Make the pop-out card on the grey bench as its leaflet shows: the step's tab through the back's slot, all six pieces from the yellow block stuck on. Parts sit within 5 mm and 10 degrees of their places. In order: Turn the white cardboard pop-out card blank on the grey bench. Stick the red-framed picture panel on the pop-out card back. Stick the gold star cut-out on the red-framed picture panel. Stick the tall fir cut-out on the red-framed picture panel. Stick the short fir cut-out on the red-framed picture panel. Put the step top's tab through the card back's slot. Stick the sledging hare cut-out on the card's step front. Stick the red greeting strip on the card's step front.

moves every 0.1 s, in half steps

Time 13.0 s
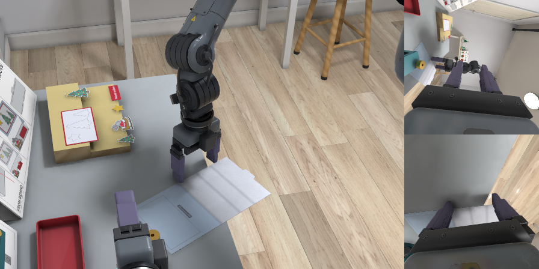C541 R500727488499600499578502563090e528606536 L472666405478500598500400500040e551629302

R557506504499554498500
R555506498502554499500
R547506491503550498500e504504502
R541506485500546497500e499504498
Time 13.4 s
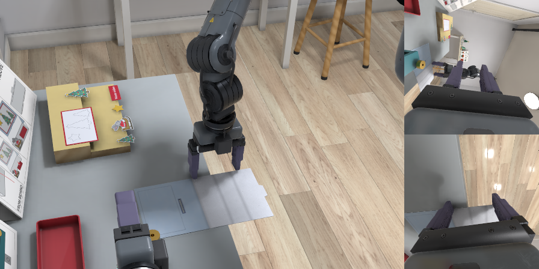C541 R511727486497600499596503528090e533606539 L472666405478500598500400500040e551629302

R532506487500536497500
R525504490502524496500
R515504494501512494500
R508506497500504497500
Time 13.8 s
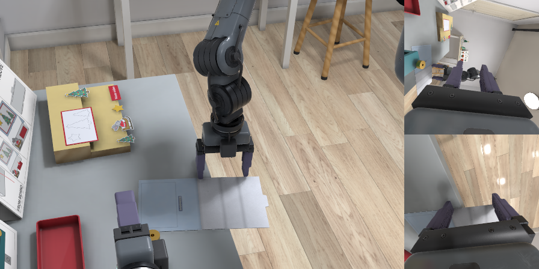C541 R514727484498600499599502512090e533607539 L472666405478500598500400500040e551629302

hold
hold
R495494496501488494500
R484484492502472496500
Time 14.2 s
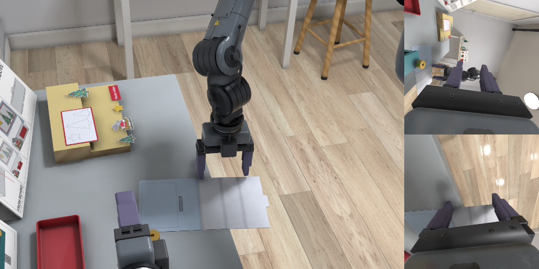C541 R514726484499600500598501518090e532607539 L472667405478500597500400500040e550629302

R466486483500456500500
R461496479499446498500
R468510483500458500500
R481518491500480500500
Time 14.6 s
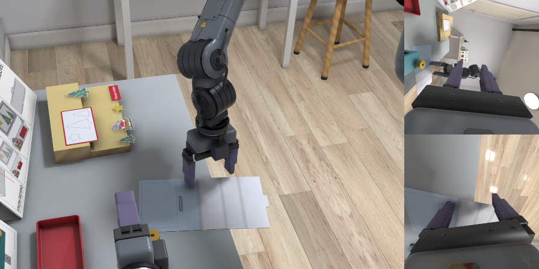C541 R507726480499600499588502547090e528608535 L472666405478500597500400500040e551629302

R486514500500506500500
R485506506500524500500
R500506514502532499500
R518506519502532499500
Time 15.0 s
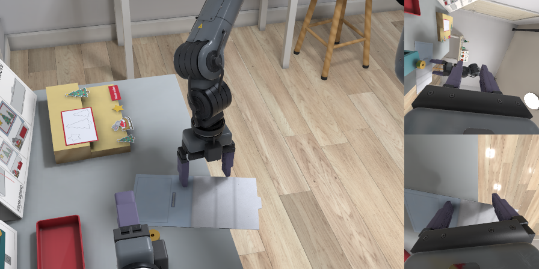C541 R505727481498600499594502533090e528609535 L472666405478500597500400500040e551629302

R520506518500520497500
R513506511500508497500
hold
hold
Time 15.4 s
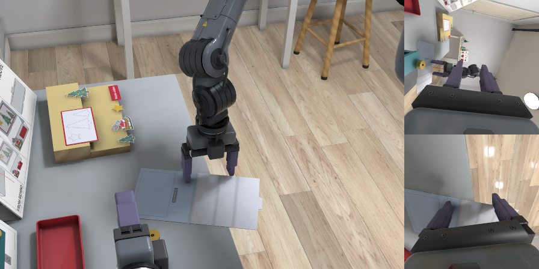C541 R506727483498600499596503528090e530608536 L472666405478500597500400500040e551629302

R502486503502502496460
R497464507502502499460
R472446515497500510460
R448442527494500519500
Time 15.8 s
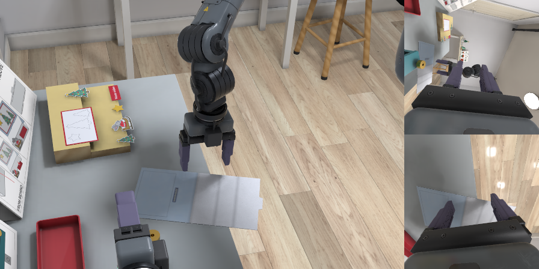C541 R502718485493600498596507527077e533604539 L472666405478500597500400500040e551629302

R428446537492500530460
R415452543489500537460
R409456548489500540460
R407458549487500541474
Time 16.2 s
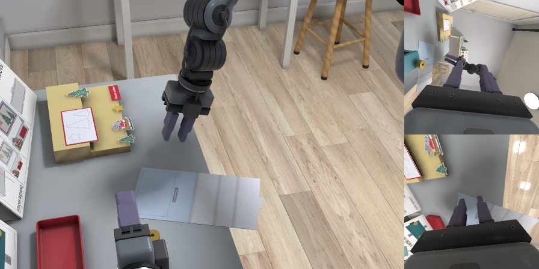C541 R486709494470595492591531526027e544597547 L472666405478500597500400500040e551629302

R405466550487500541500
R404472551487500541500
R402482552489500543500
R403492554489500543500
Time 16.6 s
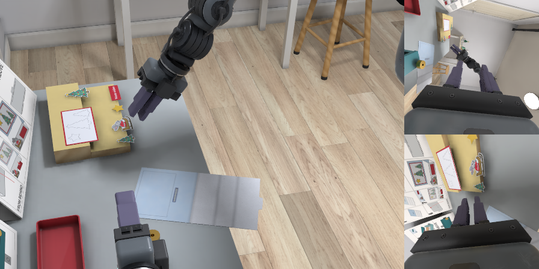C541 R462702507440578483575563521015e550594550 L472666405478500597500400500040e551629302

R410502549489500540500
R420506542490500534500e462530481
R436508534491500529500e463530479
R451506525493500522500
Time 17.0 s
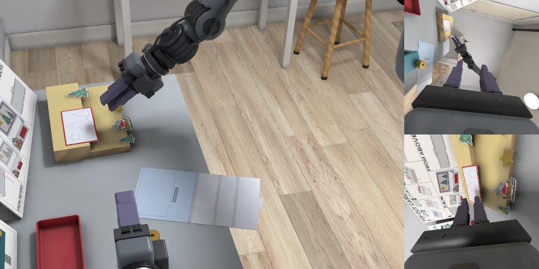C541 R446703516423560478558580516015e543600546 L472666405478500597500400500040e551629302

R479508512498502511500
hold
R500502500498500501500
hold
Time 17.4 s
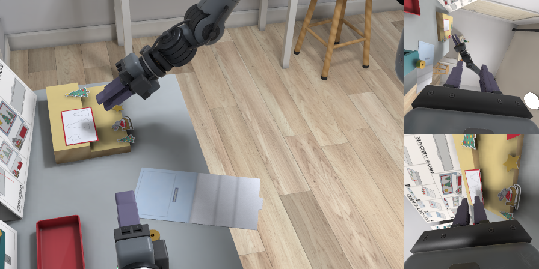C541 R444704517421557478555582515015e542602545 L472666405478500597500400500040e551629302

hold
R497520495
R493540493502498499500
R490552493
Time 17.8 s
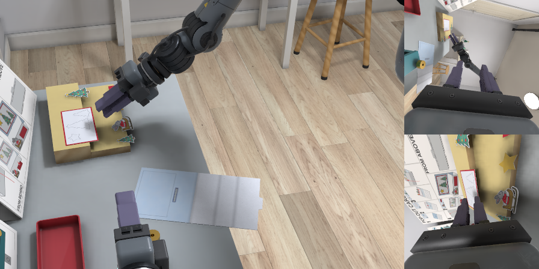C541 R443710516421558477555582516015e539605543 L472666405478500597500400500040e550629302

R487556495
R478540493
R471518491
R477500495
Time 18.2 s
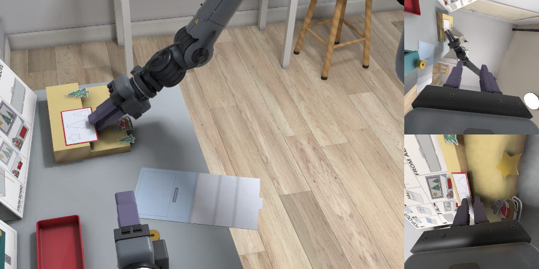C541 R439717515421558477555582516015e534613537 L472666405478500597500400500040e551629302

R485492496
R492490499
R496490498
hold
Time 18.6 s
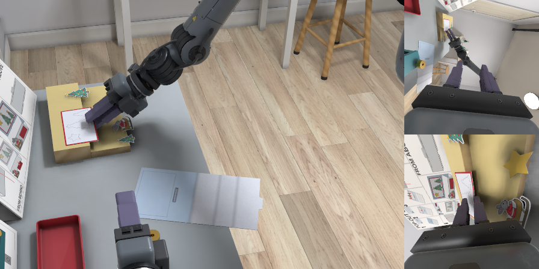C541 R437715514422558478556581516016e533612538 L472666405478500597500400500040e551629302

hold
R496498498
hold
R496498498498500501484
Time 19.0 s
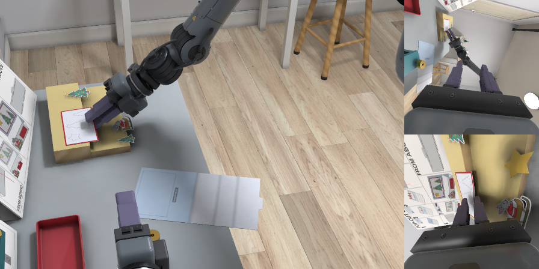C541 R437715514422558478556581516016e533612538 L472667405478500597500400500040e550629302

hold
hold
hold
hold
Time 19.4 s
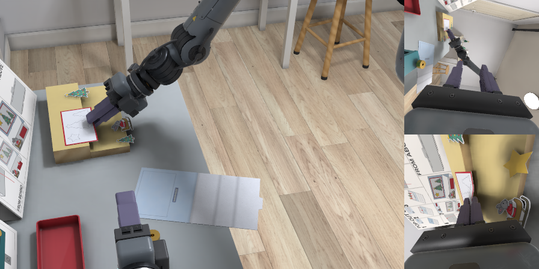C541 R437715514421557477555582515001e534612538 L472667405478500597500400500040e551629302

hold
hold
hold
R500496500
R500486500500498500500
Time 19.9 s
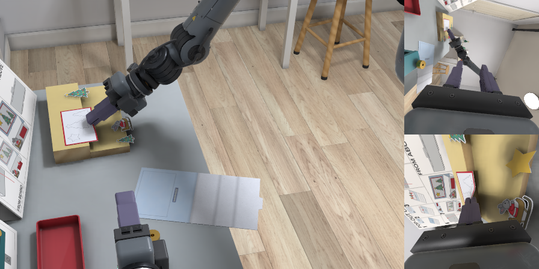C541 R437714514421558477555582515001e534612538 L472667405478500597500400500040e551629302

R497470500
R490450497
R504450485500502500500
R520452469500506497500
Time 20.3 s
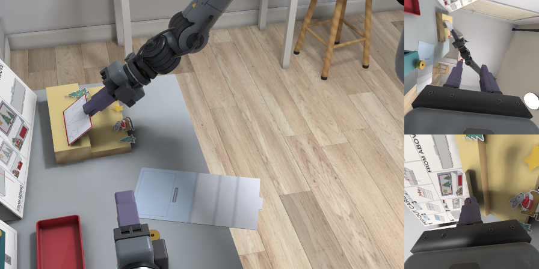C541 R436705512421557477555582515001e537606541 L472666405478500597500400500040e551629302

R543468450500510497500
R563486433500514497500
R573496426500518497500
R573496426500518497500e500500500
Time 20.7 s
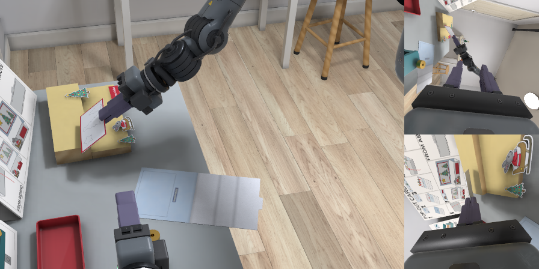C541 R449701499421559486558581510001e541603545 L472667405478500598500400500040e550629302

R572498429500518497500
R571502427499518498500
R573516426499518498500
R568528430500518497500
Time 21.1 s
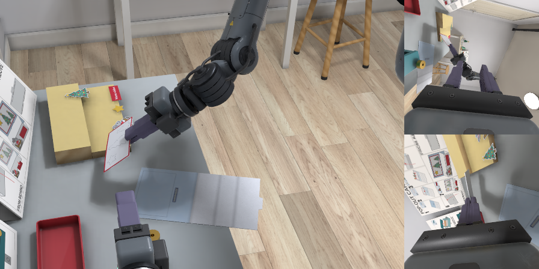C541 R463701485421561496560580502001e538608542 L472666405478500598500400500040e550629302

R560542440502518499500
R553550450500516500500e460572440
R541546461500512500500
R528532473500510500500
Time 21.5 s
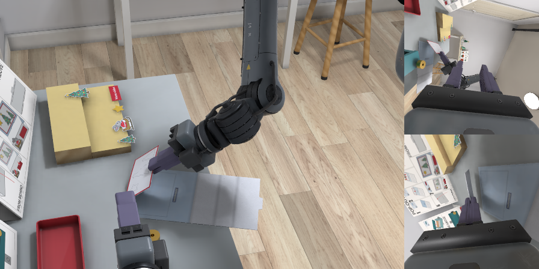C541 R476710472421562505561579495001e530622531 L472666405478500597500400500040e550629302

R515518487
hold
R498500501
hold
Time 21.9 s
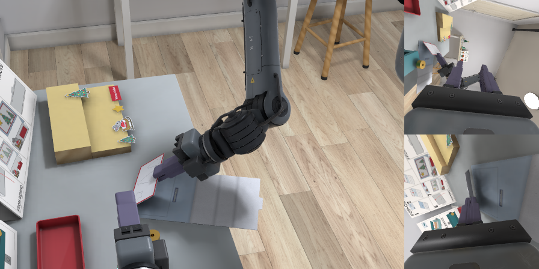C541 R479713469422562508561579492001e529625528 L472666405478500598500400500040e550629302

R500502497
R502504496
R504510495
R509516496500500497500
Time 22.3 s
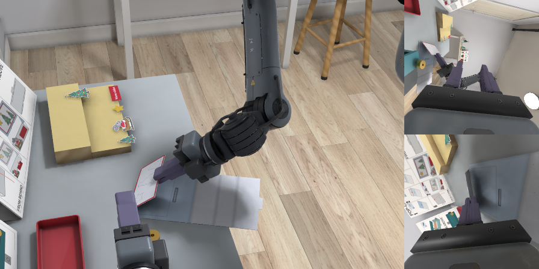C541 R479715469422562508561579493001e529626527 L472666405478500597500400500040e551629302

R515520497501500494500
R513520498500500493500
R510518497499500491500
R507516500499500491500
